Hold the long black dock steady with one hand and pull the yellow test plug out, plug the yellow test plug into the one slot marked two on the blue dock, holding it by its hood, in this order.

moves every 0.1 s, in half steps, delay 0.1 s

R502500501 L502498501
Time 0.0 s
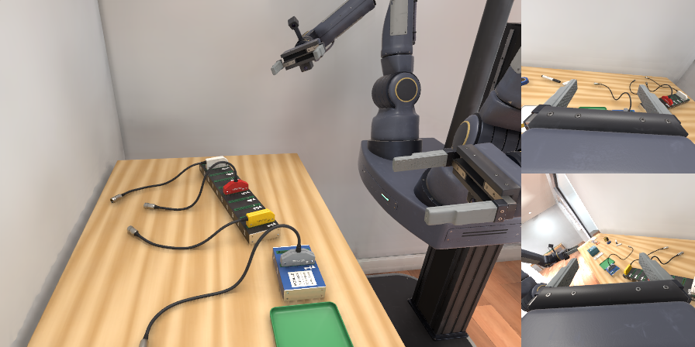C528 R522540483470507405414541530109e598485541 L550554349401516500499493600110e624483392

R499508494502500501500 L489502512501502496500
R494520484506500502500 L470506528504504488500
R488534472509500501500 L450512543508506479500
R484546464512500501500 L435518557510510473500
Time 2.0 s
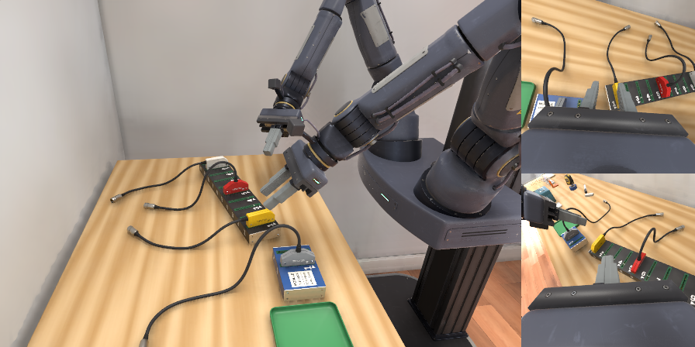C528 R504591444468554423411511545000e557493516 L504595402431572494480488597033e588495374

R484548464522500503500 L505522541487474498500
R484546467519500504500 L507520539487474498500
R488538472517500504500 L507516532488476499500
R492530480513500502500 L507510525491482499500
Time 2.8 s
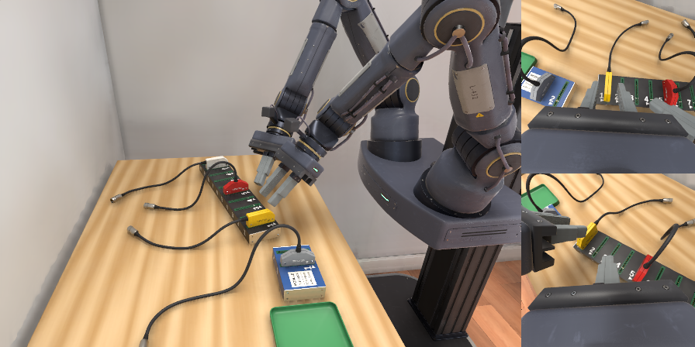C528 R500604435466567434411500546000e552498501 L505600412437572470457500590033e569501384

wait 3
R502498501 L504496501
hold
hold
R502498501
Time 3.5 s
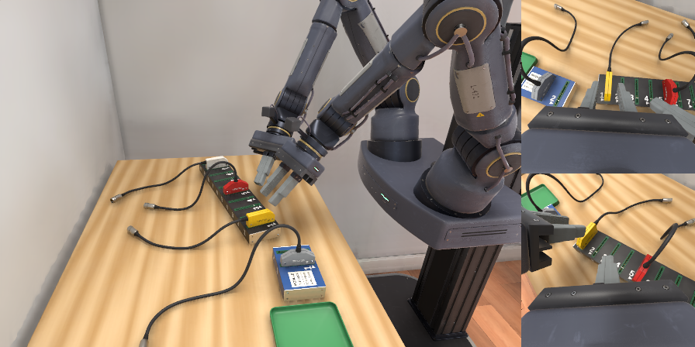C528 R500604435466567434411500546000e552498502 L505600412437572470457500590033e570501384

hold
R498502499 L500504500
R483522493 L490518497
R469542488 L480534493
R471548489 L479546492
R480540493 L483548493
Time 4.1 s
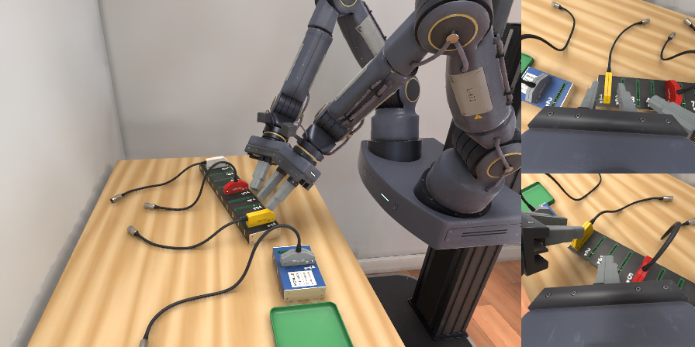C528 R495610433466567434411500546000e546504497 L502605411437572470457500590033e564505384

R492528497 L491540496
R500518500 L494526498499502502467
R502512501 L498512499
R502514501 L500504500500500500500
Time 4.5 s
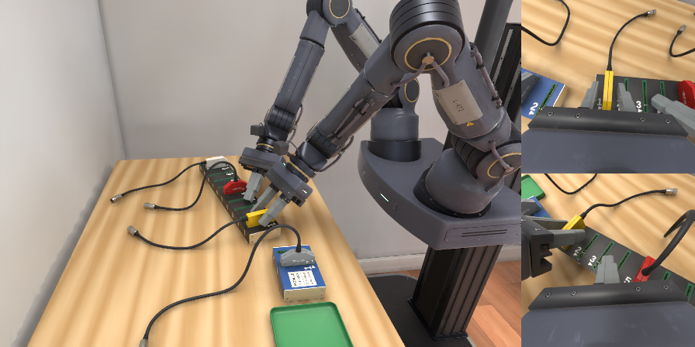C528 R493614432465566433411500546000e543507495 L500613410437571470458500591033e559510384

R503516502
hold
hold
hold
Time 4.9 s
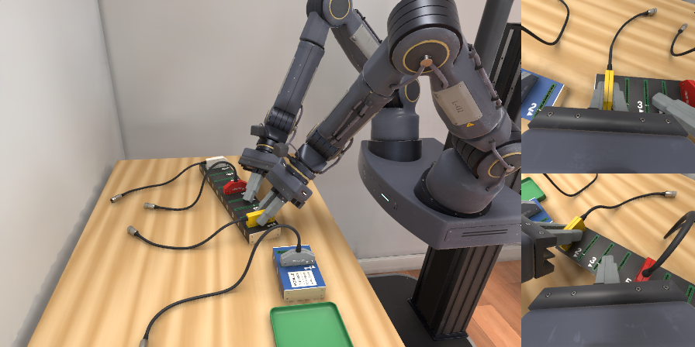C528 R493614432465565433411500546000e543507494 L500613410437572470457500590013e559510384

hold
L502492501
L502484501
L502474501
L503464500
L505460496499504502500
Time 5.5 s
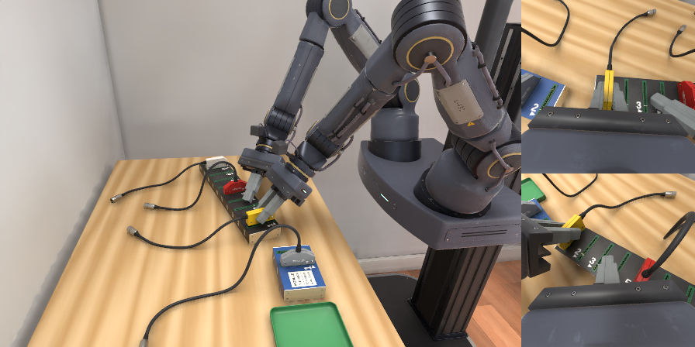C528 R493614432465565433411500546000e543507494 L500609410437572470457500590013e562508384

R505512506 L511468488500508500500
R507500507 L523470467500514500500
R511482508e516482509 L538474451500518500500
R522454513e531464522 L550480437500520500500
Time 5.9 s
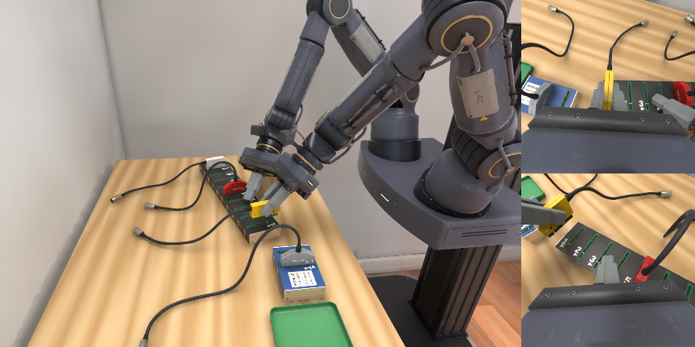C528 R494613433466566434411500546000e544506495 L504603403434572476466500594013e574501378

R533434523500500500533 L555492434500522500500
R538434532 L550508437500522500500
R540442533 L543522447500518500500
R537454531 L529526467500514500500
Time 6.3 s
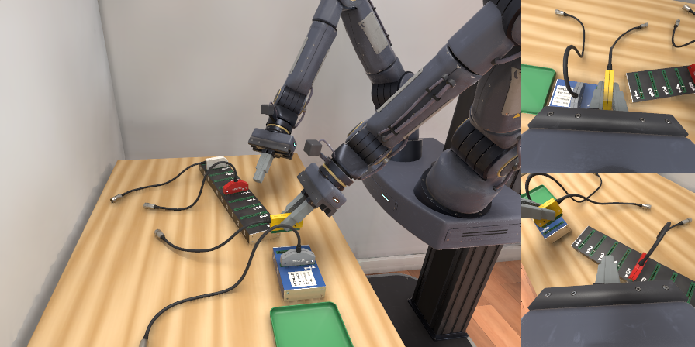C528 R501600439465566434412500547000e555495505 L515604390431572487481500598013e588498369

R531466525 L515524486500510500500
R518482516 L505516496
hold
hold
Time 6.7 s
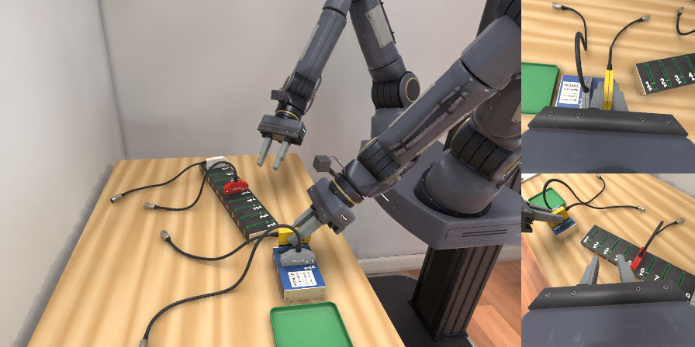C528 R505595442466567434411500546032e559492510 L516608388431572490485500599013e588500366

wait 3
L502500501
L502504501
L503508500
L503510500
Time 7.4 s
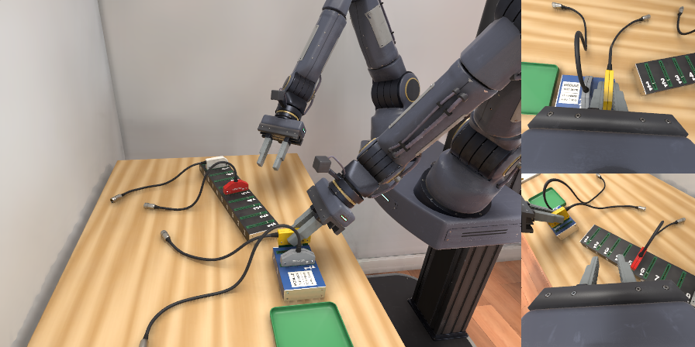C528 R505595442466567434411500546032e559492510 L516609388431572490485500599013e588501365

L502510501
L502508501
L502508501
L502508501
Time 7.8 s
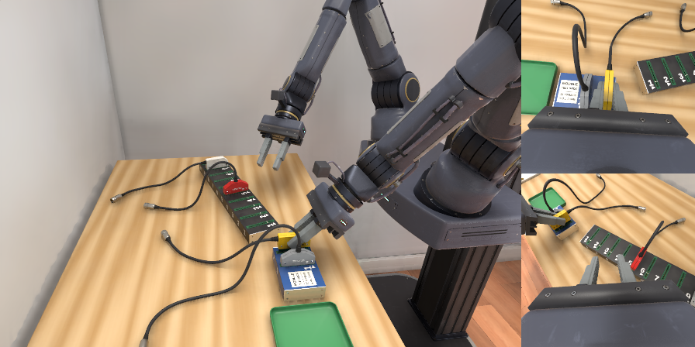C528 R505595442466567434411500546032e559492510 L517611388431572490485500599013e586503364

L502508501
L500508500
L500510500
L502514501
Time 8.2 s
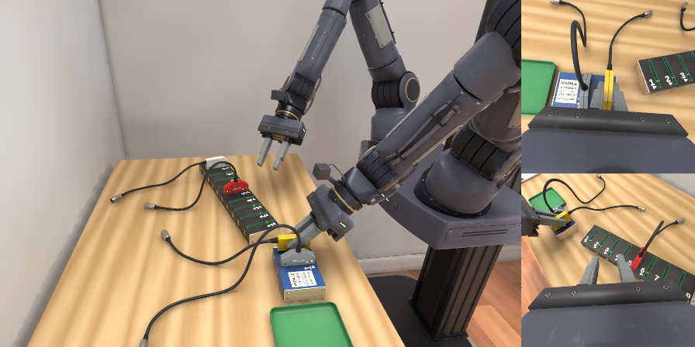C528 R506595442466566434411500546032e559492510 L516612388431571490485500599013e585504363

L502516501
L502520501
L502518501
hold
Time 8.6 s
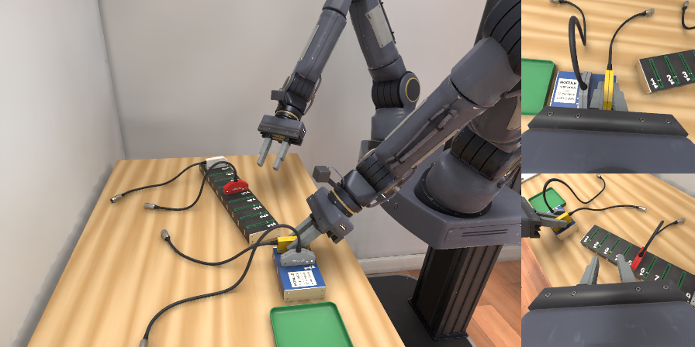C528 R506595442466566434411500546032e559492510 L516613388430571489485500599013e583506362

L503512500
L503506500
L502502501
L502496501
L502494501
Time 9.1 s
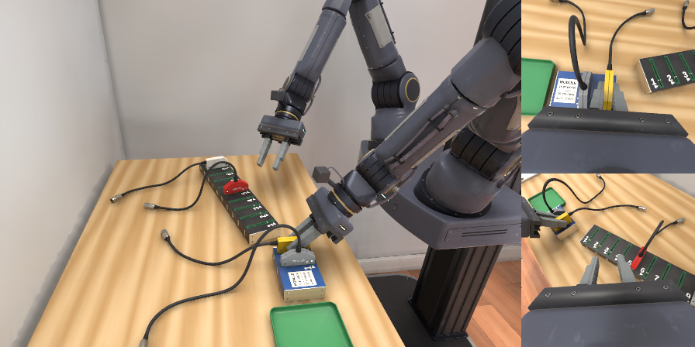C528 R505596442466567434411500546032e559492510 L516613388431571490485500599013e584505362

hold
hold
hold
L503498502500500500510
L503500502500500500509
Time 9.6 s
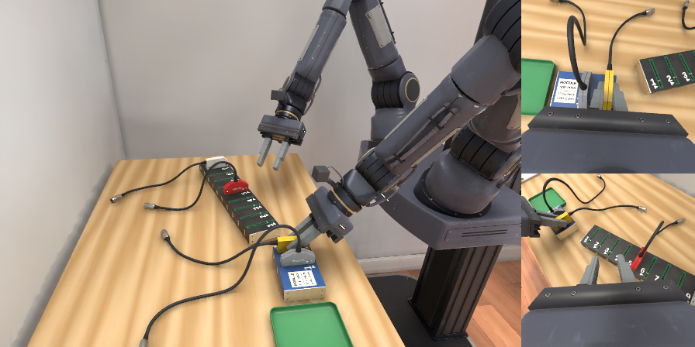C528 R505595442466567434411500546032e559492510 L516613388431572490485500599013e584505363

hold
L502496501
L506478502
L510458503
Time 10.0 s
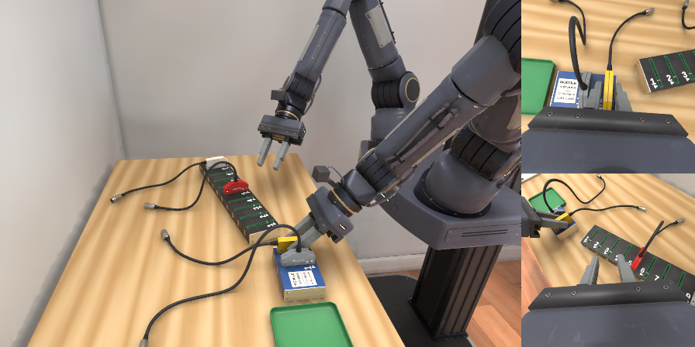C528 R505595442466567434411500546032e559492510 L516613388431572490485500599022e584505363

L519440504
L528430505500500500522
L531434505
L528448505
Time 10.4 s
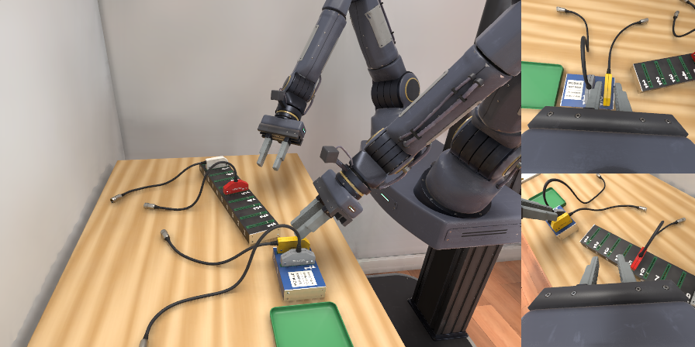C528 R505595442466567434411500546032e559492510 L521600389431572490485500599022e601492373

L518472503
hold
L502498501
hold
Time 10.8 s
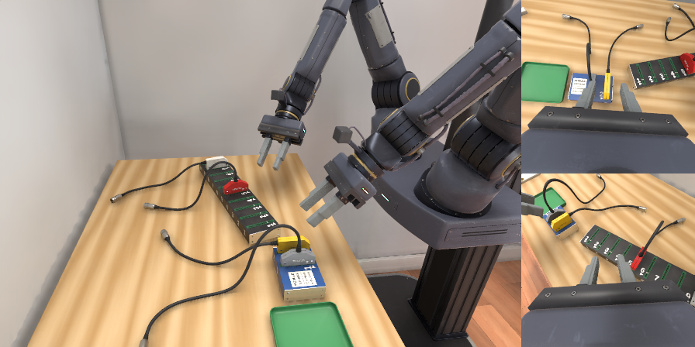C528 R505596442466567434411500546032e559492510 L524595389431572490485500599044e606489376

hold
hold
hold
hold
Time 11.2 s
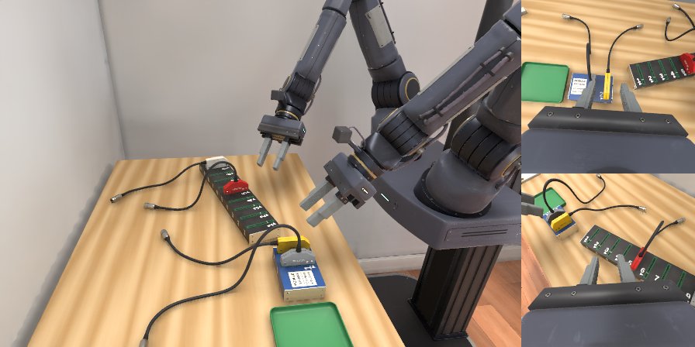C528 R505596442466567434411500546032e559492510 L524594389431572490485500599044e606489376

hold
hold
hold
hold
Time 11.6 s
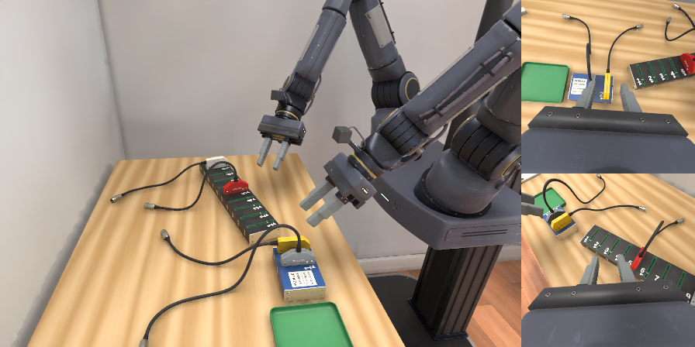C528 R505595442466567434411500546032e559492510 L524594389431572490485500599044e606489376

done
